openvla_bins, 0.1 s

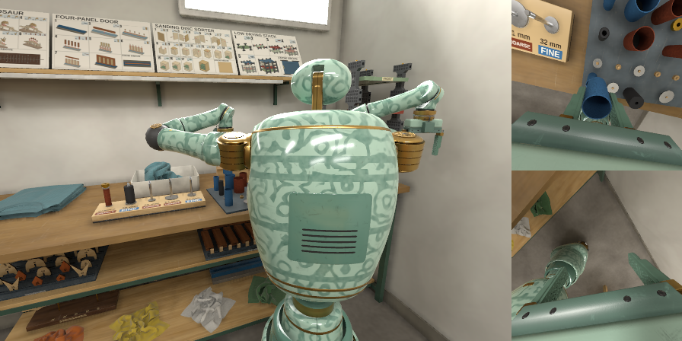R 612 -70 929, 1 97 26, 100 1 -7, 110. L -126 -35 1089, 2 97 26, 92 -12 36, 41. Base. Camera 445, -1 -97 -26

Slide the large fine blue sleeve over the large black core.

128 128 128 128 128 128 255 106 129 124 129 120 126 84 128 128 128
